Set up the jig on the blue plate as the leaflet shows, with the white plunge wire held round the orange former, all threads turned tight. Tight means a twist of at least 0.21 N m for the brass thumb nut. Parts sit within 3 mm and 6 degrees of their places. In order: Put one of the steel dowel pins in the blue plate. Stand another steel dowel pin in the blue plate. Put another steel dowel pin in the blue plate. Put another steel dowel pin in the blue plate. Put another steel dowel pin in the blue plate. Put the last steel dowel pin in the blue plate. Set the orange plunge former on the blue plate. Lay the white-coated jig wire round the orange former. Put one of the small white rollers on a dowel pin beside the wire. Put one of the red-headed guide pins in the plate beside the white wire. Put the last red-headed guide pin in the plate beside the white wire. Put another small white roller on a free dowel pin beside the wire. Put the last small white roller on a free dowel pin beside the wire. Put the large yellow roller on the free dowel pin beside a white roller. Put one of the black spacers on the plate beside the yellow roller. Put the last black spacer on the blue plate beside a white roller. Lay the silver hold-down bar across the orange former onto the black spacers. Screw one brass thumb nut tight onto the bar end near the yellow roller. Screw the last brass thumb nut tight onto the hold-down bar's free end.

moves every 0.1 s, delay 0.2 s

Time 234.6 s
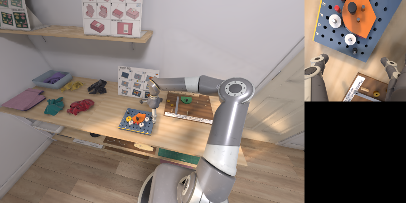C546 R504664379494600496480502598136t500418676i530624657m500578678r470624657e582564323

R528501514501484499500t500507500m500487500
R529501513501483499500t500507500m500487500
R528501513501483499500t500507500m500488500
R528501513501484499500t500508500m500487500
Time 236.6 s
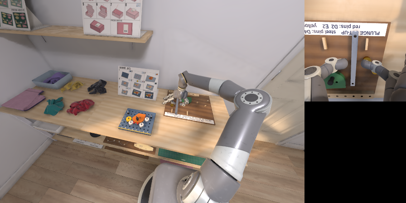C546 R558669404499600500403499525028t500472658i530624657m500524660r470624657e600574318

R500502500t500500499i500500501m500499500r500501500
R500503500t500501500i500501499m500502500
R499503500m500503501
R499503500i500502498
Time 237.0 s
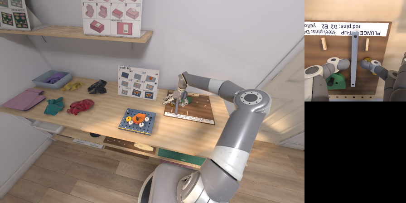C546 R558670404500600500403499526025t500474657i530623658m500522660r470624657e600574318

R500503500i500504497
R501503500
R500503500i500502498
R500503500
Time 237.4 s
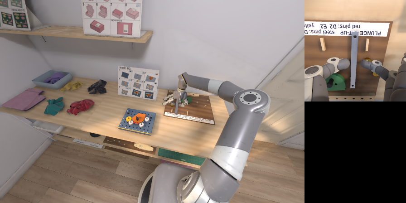C546 R558672404500600500403499526026t500474658i530625657m500524660r470625657e600575319

R500503500
R500503499e502504501
R500503499e502504501
R500503500e501502501
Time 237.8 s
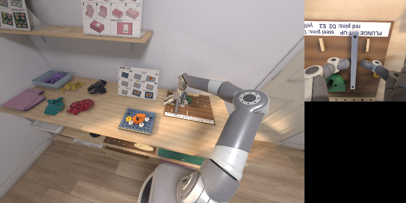C546 R558673404500600500403500526026t500475658i530625656m500524660r470625657e600576319

R500502500e500501501
R500503500e500502501
R500503500e500502501
R500503500e500502501
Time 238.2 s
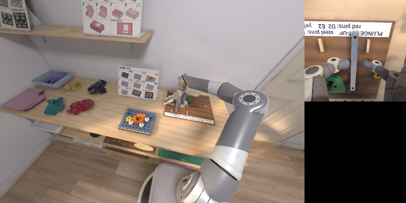C546 R558674404500600500403500526026t500475658i530625656m500524660r470625657e600577319

R500503500e500502501
R500503500e500501501
R500502500e500501501
R500503499e500502502
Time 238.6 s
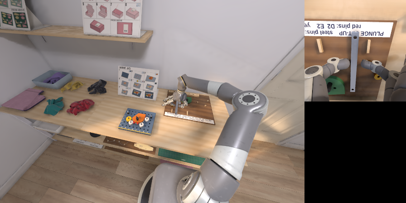C546 R558676404500600500403500526026t500475658i530625656m500524660r470625657e601577320

R500503499e500501501
R500503500e500502501
R500503500e501503501
R500503500
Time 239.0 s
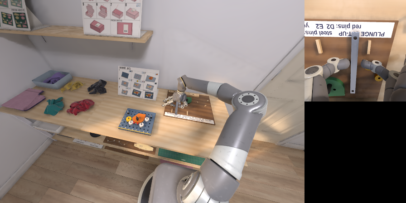C546 R558677404500600500403500526026t500475658i530625656m500524660r470625657e601578320

R500502500
R500502500
hold
hold
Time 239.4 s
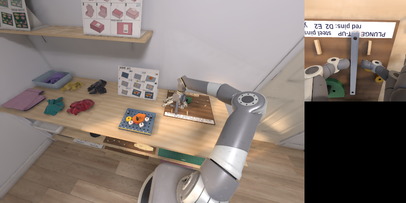C546 R558678404500600500403499526026t500475658i530625656m500524660r470625657e601579320

hold
R500503500
R500508499
R500510499499500499500
R500510500
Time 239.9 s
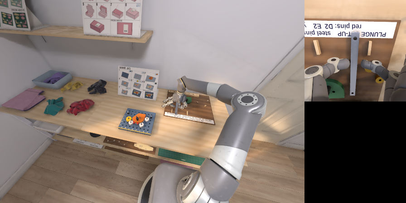C546 R558681404500600500403500526026t500475658i530625656m500524660r470625657e601579320

R500507500500500500500
R501504499
R500502499
hold
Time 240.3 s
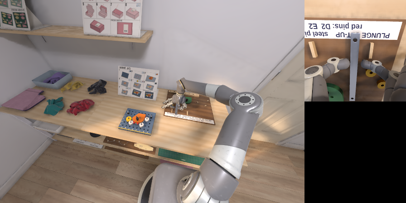C546 R558683404500600500403500526026t500475658i530625656m500524660r470625657e601581321

hold
Rt500504500m500496500
Rt500505500m500495500
Rm500495500
Rt500503500m500495500
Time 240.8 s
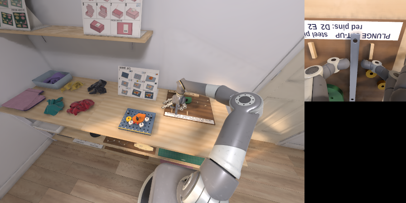C546 R558684404500600500403500526021t500477658i530625656m500521660r470625657e601581321

Rt500503500m500495500
Rt500498500m500495500
Rt500499500m500499500
Rt500501499i500498502m500497498r500499501
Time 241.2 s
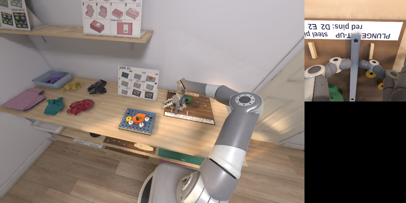C546 R558683404500600500403500526014t500479658i530625656m500516660r470625657e601581321

Rt500503498i500494505m500497497r500494505
Ri500493506m500497498r500493506
R500499500t500504499i500493506m500496499r500492506
R499494497t500504499i500492506m500495499r500492506
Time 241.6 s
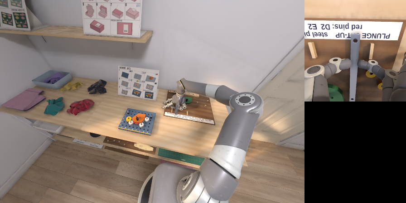C546 R558684404500600500403500526013t500479657i530619661m500515659r470619662e601581321

R498490492t500505498i500492506m500494498r500492506
R496492483t500506498i500493505m500492497r500492505
R494497476i500492505m500492496r500492505e509492487
R493501476i500493505r500492505e510495488
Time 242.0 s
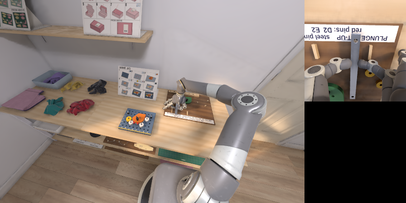C546 R557681400500600500403500526012t500480658i530611668m500515661r470611668e602578319

R495505481t500504498i500496502m500493497r500495503
R497504490t500501499i500502499m500498499r500501499
R499501497t500499500m500501500r500504497
Rt500497500i500504497m500502500r500504497
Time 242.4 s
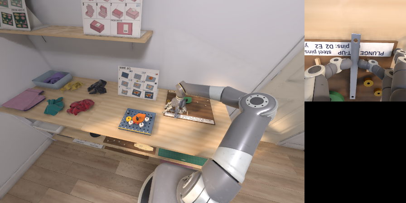C546 R554682392500600500403500526012t500480658i530608670m500515661r470605671e605576315

Rt500496500m500504500
Rt500494500i500508494m500508500r500509495
Rt500496499i500511492r500512492
Ri500511491r500512492
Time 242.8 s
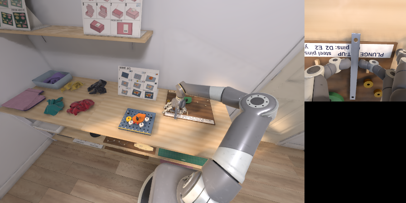C546 R555682392500600500403500526020t500476658i530611667m500519661r470611667e605576315

Ri500508494r500508493
Ri500505496m500500499r500505496
Rr500503497
Ri500501499
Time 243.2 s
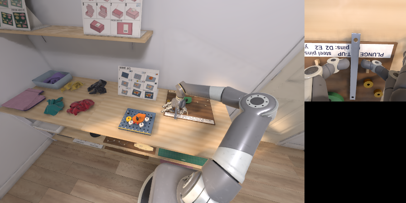C546 R555682392500600500403500526026t500474657i530624658m500523660r470624658e605576315

hold
hold
R500498500i500503497
R501489502
R502480506
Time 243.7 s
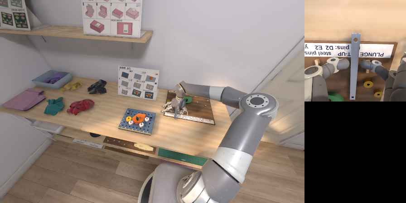C546 R555682392500600500403500526026t500474657i530622659m500523660r470624657e605576315

R504483518
R507492528
R507504526e493512514
R505510517e497515512
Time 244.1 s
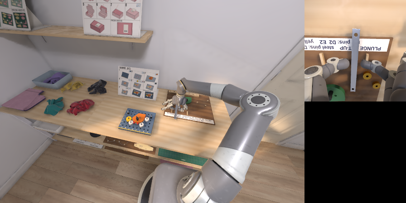C546 R556675397500600500403500526026t500474657i530622659m500523660r470624657e602575317

R503508508
R500503503
R500500500
hold
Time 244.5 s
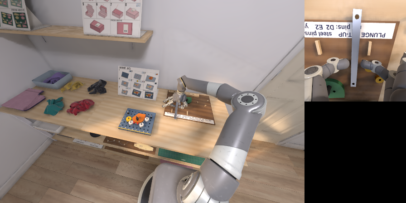C546 R558678404500600499403500526026t500474657i530622659m500523660r470624657e601579320

hold
hold
R499504500
R499508500
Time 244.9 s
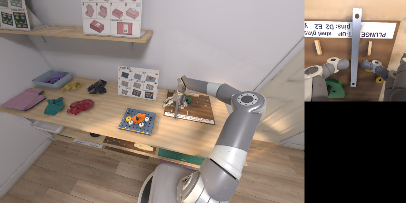C546 R558678404500600500403500526026t500474657i530622659m500523660r470624657e601579320

R499510500
R500510500
R500508500
R500505500t500504500i500502498m500496500
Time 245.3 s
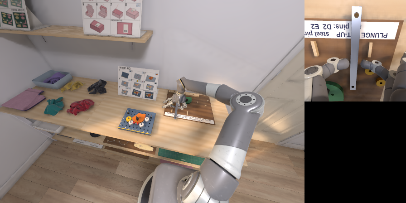C546 R558683404500600500403500526026t500474657i530622659m500523660r470624657e601580321

Rt500505500m500495500
hold
Rt500504500i500503497m500495500
Rm500495500
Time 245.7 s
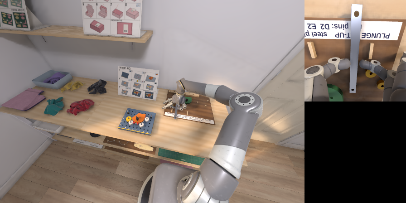C546 R557684404500600500403500526018t500478657i530621660m500519660r470624657e601581322

Rt500498500m500495500
Rt500497500m500499500
Rt500501499i500503497m500498498r500499501
Rt500504499i500500499m500496498r500496504
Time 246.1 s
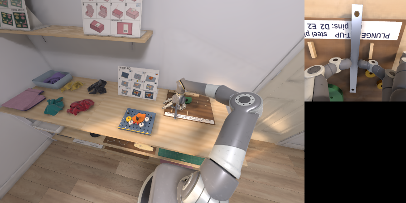C546 R557683404500600500403500526014t500477658i530621660m500515660r470624657e601581322

R500498500t500505499i500497502m500495498r500493505
R500496500i500496503m500495498r500492506
R500493500t500505498i500497502m500493497r500492506
R499489500t500506497i500498501m500492496r500492505
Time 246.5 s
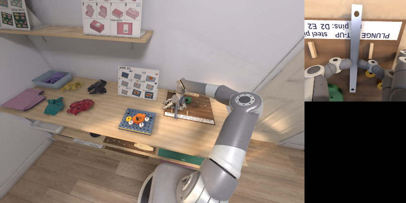C546 R557682404500600500403500526012t500479658i530613667m500514660r470617663e601581321

R494481498500503500500i500498501r500492505
R486474496500508500500r500492505e495487496
R472476493500514500500i500502499r500493504e491487499
R460483490500521500500r500493504e485488504
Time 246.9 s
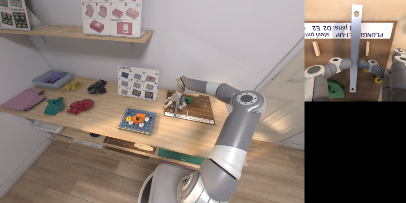C546 R554675403500600500405500531012t500479658i530605672m500514660r470608668e599576320

R451488488500525500500r500494504e481489507
R448491487500526500500r500495503e478491509
R448493487500526500500r500494503e477493510
R448493487500527500500r500494503
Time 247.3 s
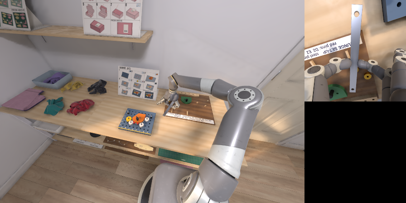C546 R534669398500600500422500563012t500479658i530608671m500514660r470601673e591572323

R448492487500527501500
R449492487500526501500
R449493487500527501500e473498510
R448493487500527500500e472500511
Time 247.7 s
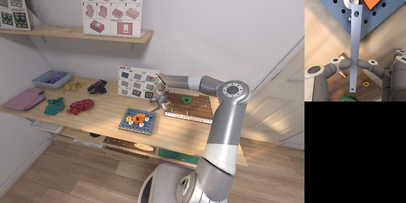C546 R508666392500600500458500591012t500479658i530608670m500514660r470595676e579568327

R448492487500526501500
R449493487500526501500
R452497488500526501500
R456501489500523500500e470505509
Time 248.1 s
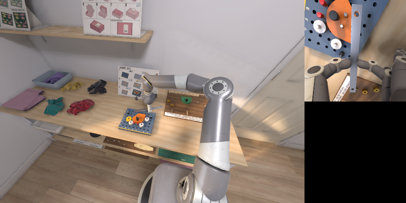C546 R485663386500600500498500600012t500479658i530608670m500514660r470595676e565567331

R468511492500517500500
R481518496500510501500
R492513498500504501500
hold
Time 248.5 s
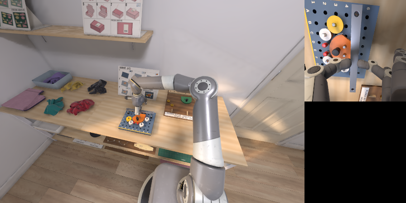C546 R474667383500600500520500598012t500479658i530608670m500514660r470595676e555571335

hold
hold
R501503500
R501505500500501501500
